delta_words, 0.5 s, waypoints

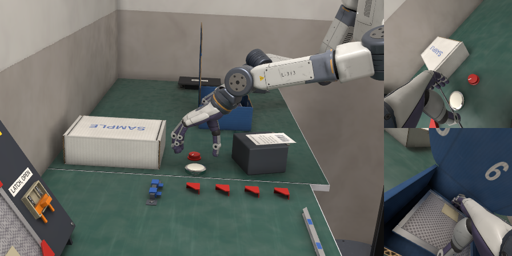R 133 510 1602, -3 100 0, -100 -3 1, 96, tips 16 -26 116, 21 122 113, 4 119 117, -12 121 112, -28 111 97. L 36 459 1152, 0 100 0, 96 0 -29, 79, tips 15 0 124, 21 -94 125, 4 -93 126, -12 -94 122, -27 -95 107. Camera 520, 2 33 94, 100 -5 0

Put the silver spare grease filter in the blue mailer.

R left 1 up 11 tipleft 2t499494494i500501499m500506497r500501499l500500500 L right 0t500501500i500501500m500500500r500500500l500500500
